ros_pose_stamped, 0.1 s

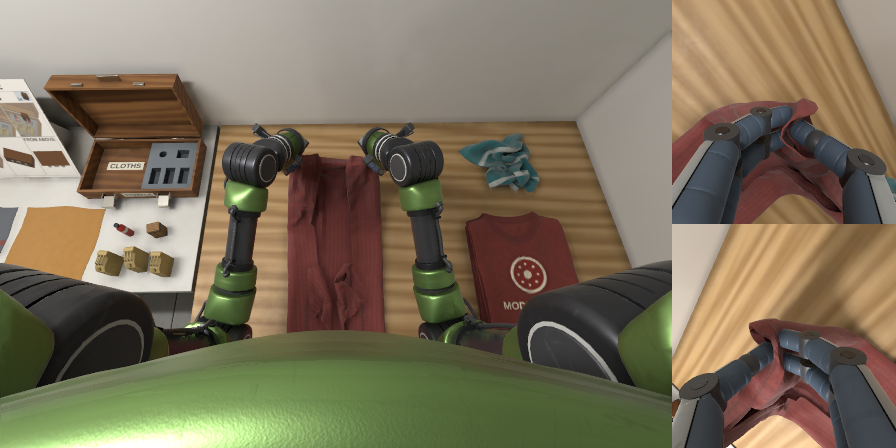R 526 -96 232, 37 0 -93, -70 -66 -28, 1, tips 0 -16 145, 12 3 146, -12 3 146. L 525 107 232, 38 0 -93, 70 -65 28, 0, tips 0 13 144, 12 -1 145, -12 0 145. Base. Head 0 68. Camera 89 0 886, 37 0 -93, 0 -100 0
right_pose: {position: {x: 0.5263, y: -0.0959, z: 0.2322}, orientation: {x: -0.893, y: 0.407, z: -0.173, w: 0.080}}
right_gripper: {position: 0.0014}
right_thumb: {thumb_x: 0.0000, thumb_y: -0.0156, thumb_z: 0.1449}
right_index: {index_x: 0.0115, index_y: 0.0028, index_z: 0.1458}
right_middle: {middle_x: -0.0115, middle_y: 0.0028, middle_z: 0.1455}
left_pose: {position: {x: 0.5254, y: 0.1066, z: 0.2319}, orientation: {x: 0.892, y: 0.409, z: 0.175, w: 0.078}}
left_gripper: {position: 0.0000}
left_thumb: {thumb_x: 0.0000, thumb_y: 0.0127, thumb_z: 0.1439}
left_index: {index_x: 0.0115, index_y: -0.0009, index_z: 0.1454}
left_middle: {middle_x: -0.0115, middle_y: -0.0004, middle_z: 0.1455}
base: {forward: 0.0000, left: 0.0000, turn_left: 0.000}
head: {pan: -0.002, tilt: 1.187}

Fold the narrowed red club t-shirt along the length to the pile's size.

right_pose: {position: {x: 0.5250, y: -0.0958, z: 0.2332}, orientation: {x: -0.894, y: 0.406, z: -0.173, w: 0.080}}
right_gripper: {position: 0.0000}
right_thumb: {thumb_x: 0.0000, thumb_y: 0.0119, thumb_z: 0.1300}
right_index: {index_x: 0.0115, index_y: -0.0177, index_z: 0.1344}
right_middle: {middle_x: -0.0115, middle_y: -0.0172, middle_z: 0.1344}
left_pose: {position: {x: 0.5243, y: 0.1074, z: 0.2342}, orientation: {x: 0.892, y: 0.409, z: 0.176, w: 0.079}}
left_gripper: {position: 0.0005}
left_thumb: {thumb_x: 0.0000, thumb_y: -0.0136, thumb_z: 0.1292}
left_index: {index_x: 0.0115, index_y: 0.0187, index_z: 0.1340}
left_middle: {middle_x: -0.0115, middle_y: 0.0195, middle_z: 0.1340}
head: {pan: -0.002, tilt: 1.184}
